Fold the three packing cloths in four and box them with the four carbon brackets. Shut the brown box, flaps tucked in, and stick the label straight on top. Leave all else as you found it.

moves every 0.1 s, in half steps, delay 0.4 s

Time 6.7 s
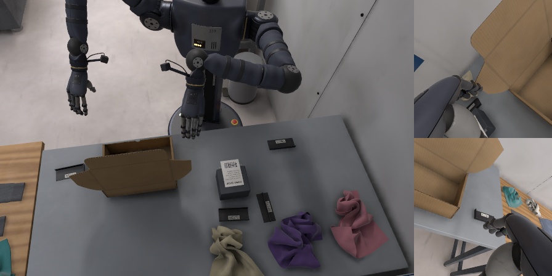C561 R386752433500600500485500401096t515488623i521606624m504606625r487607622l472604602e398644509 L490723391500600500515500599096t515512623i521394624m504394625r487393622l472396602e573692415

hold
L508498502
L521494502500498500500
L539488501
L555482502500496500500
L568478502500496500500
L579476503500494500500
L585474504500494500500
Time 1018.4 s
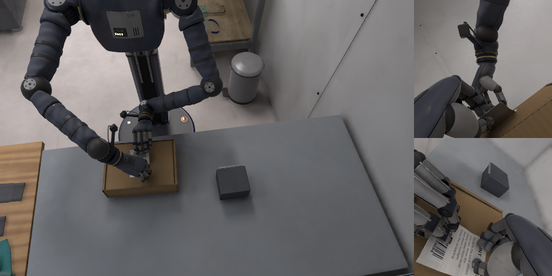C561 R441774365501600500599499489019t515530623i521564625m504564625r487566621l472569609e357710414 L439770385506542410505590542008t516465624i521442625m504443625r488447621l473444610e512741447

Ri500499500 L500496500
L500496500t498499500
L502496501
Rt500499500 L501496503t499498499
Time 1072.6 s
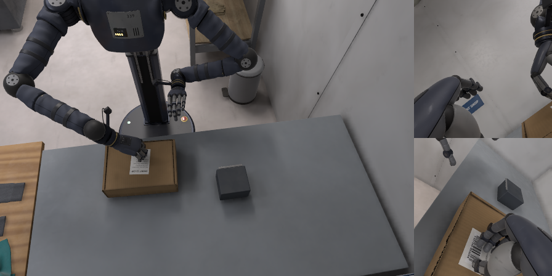C561 R436773386504600500600496497017t515531625i521563625m504562625r487563622l472565609e341709418 L473755418506542410505590542096t515512623i521395624m504393625r488393622l472396602e548729473

R500510500t499500500
Rt499500500
hold
hold
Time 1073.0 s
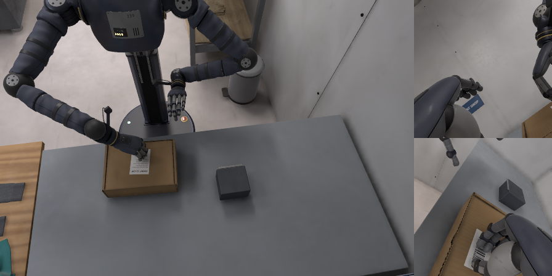C561 R436774387504600500600496497017t516531624i521563625m504562625r487563622l472565609e341710419 L473755418506542410505590542096t515512623i521395624m504393625r488393622l472396602e548729473

hold
R500510500501500503500t499501500
R500510500499500506500
R500510500498500508500
R502510501500500509500e513486491
R500510500499500506500t498500500e510490494
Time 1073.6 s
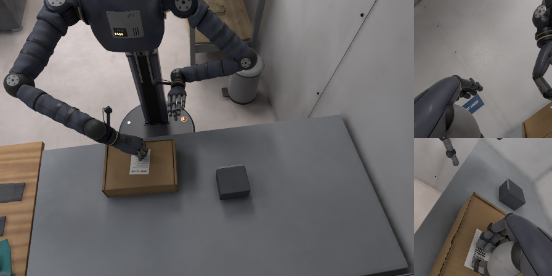C561 R436774387504600501600496497017t515531624i521563625m504562625r487563622l472565609e341710419 L473755418506542410505590542096t515512623i521395624m504393625r488393622l472396602e547729473

hold
Ri500500501m501502501
hold
hold
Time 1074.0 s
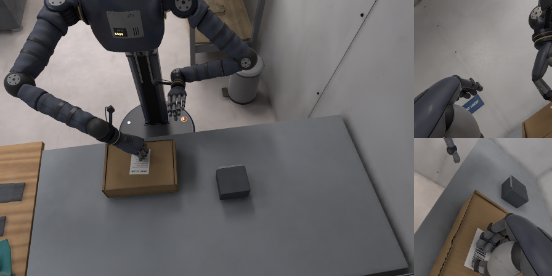C561 R437774387498600500600502497016t515531625i521563625m504562625r487563622l472565609e343708417 L473755418506542410505590542096t515512623i521395624m504393625r488393622l472396602e547729473

Rt500501500
Rt501500500
R496510498501500503500i500502501m500502501
hold
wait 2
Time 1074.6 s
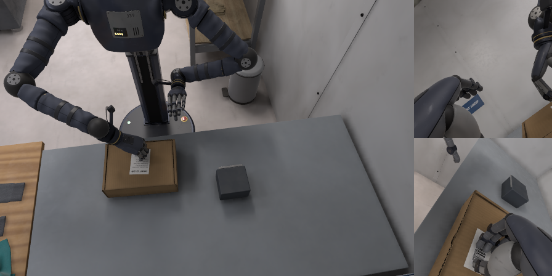C561 R437774387499600499600501496015t514531624i521562625m505562625r487563622l472565609e343707417 L473755418506542410505590542096t515512623i521395624m504393625r488393622l472396602e547729473

Rm499502500
Ri500503500
Rm499502501
hold
hold
Ri500503501
hold
hold
Rm500501501
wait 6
Ri500504501
R496506500t500493500i500511501m500508501r500507500l500507500
R496500500t500485500i500521500m501516501r501510500l500513500
R498490499t500477500i500528499m501524500r501517501l498522500
R500476500t500474500i499537496m501530499r500521501l499523498
R500462500t500473499i500526498m500527499r500528500l500522494
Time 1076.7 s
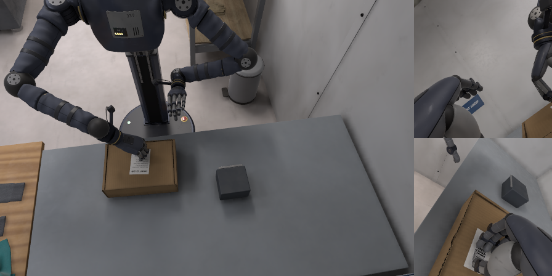C561 R437774387498600500600502497017t515531624i521562625m504563625r487563622l472565609e343707417 L473755418506542409505590542096t515512623i521395624m504393625r488393622l472396602e547729473

R495454502t501479498i500512500m499521499r500520500l502514494
R489452504496500498500i500500501m499510500r500513499l501508496
R487456505488504497500i500499501r500508499l500506497
R484460506481506497500t500498500l499505497
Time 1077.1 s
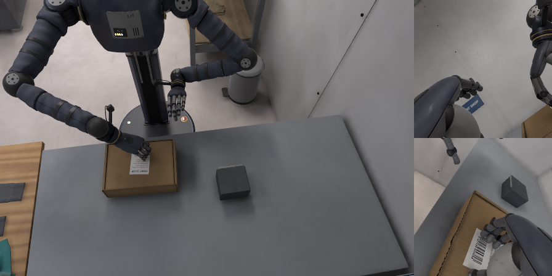C561 R436772387497600500600503497066t515509625i521592625m505587626r488581623l471588609e343706417 L473755418506542410505590543096t515512623i521395624m504393625r488393622l472396602e547729473

R483458507479506497500m500499500e463466511
R482456509482506496500
R480454508482506496500
R480454508482504496500
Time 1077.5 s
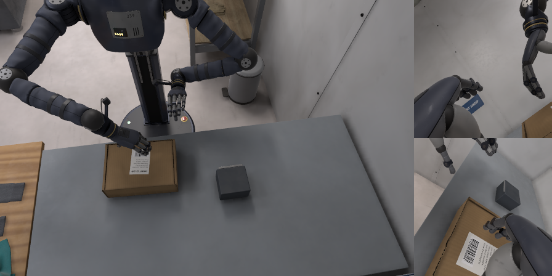C561 R434762388499600496600501495096t515489623i521604624m504607625r488603622l473602604e338701417 L473755418506542410505590542096t515512623i521395624m504393625r488393622l472396602e547729473

R480454508482504496500
R481452506482506496500
R481454506482506496500
R481456506484504497500
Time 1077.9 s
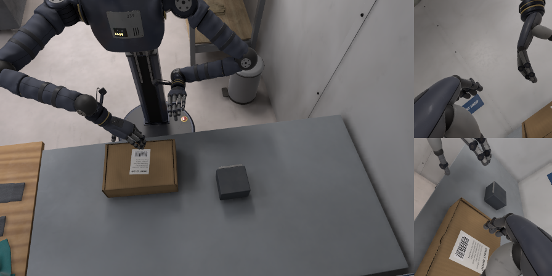C561 R431753389501598481600497491096t515488623i521606624m504606625r488606622l473602604e331695420 L473755418506542410505590542096t515512623i521395624m504393625r488393622l472396602e548729473

R483460507486504497500
R486466506487504498500
R489476504489504499500
R493486501494502499500
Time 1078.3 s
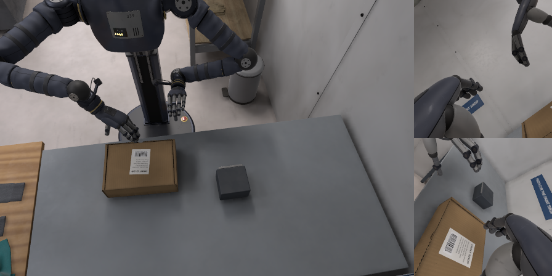C561 R427743390503595468599492488096t515488623i521606624m504606625r488606622l473602604e324692424 L473755418506542410505590542096t515512623i521395624m504393625r488393622l472396602e548729473

R497494501
R500498500
hold
hold
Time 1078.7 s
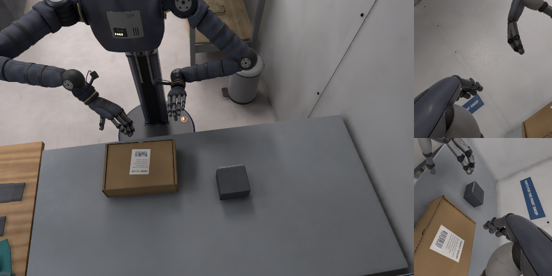C561 R423735391504591459598490485096t515488623i521606624m504606625r488606622l473602604e320690427 L473755418506542410505590542096t515512623i521395624m504393625r488393622l472396602e548729473

hold
hold
hold
hold
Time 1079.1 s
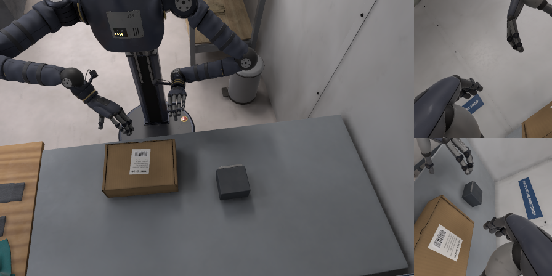C561 R423735391504591458598489486096t515488623i521606624m504606625r488606622l473602604e319690428 L473755418506542410505590542096t515512623i521395624m504393625r488393622l472396602e547729473

hold
hold
hold
hold
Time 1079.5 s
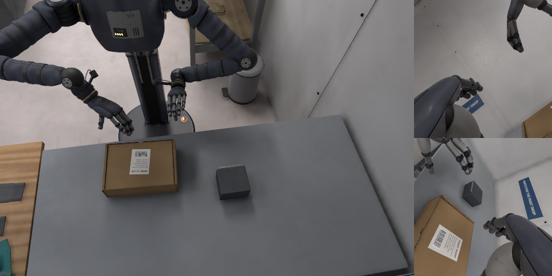C561 R423735391504591458598489486096t515488623i521606624m504606625r488606622l473602604e319690428 L473755418506542410505590542096t515512623i521395624m504393625r488393622l472396602e547729473

hold
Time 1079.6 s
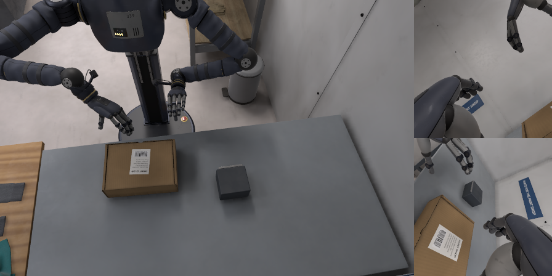C561 R423735391504591458598489486096t515488623i521606624m504606625r488606622l473602604e319690428 L473755418506542410505590542096t515512623i521395624m504393625r488393622l472396602e547729473

hold
hold
hold
hold
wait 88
done
